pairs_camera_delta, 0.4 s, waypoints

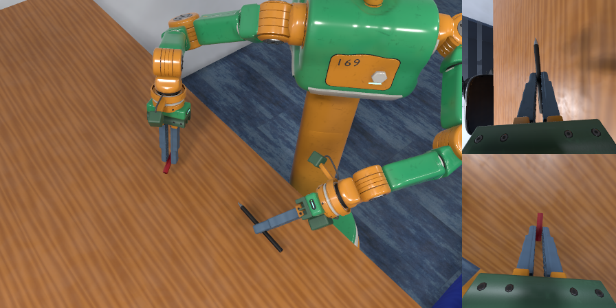R -133 6 1044, -6 78 62, -96 -23 19, 10. L 61 143 935, -81 40 42, 49 8 87, 7. Camera 894, 2 -63 -78

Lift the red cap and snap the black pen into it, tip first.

R: position x=+56 y=+22 z=-37 rotation rx=+0.5 ry=-9.9 rz=-24.3 grip=-10 | L: position x=+0 y=+0 z=+0 rotation rx=+0.0 ry=+0.0 rz=+0.0 grip=-7
